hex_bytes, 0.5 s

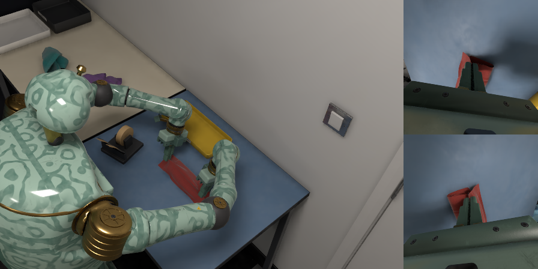R 70 1249 872, -33 93 -16, -73 -36 -59, 2. L -68 1249 1036, -21 92 -32, 72 37 59, 3. Base. Camera 1282, 4 73 68, 100 -5 0

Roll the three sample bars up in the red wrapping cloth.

7E5A3673DB878137A1F437F85B973046981985AF3C800800800
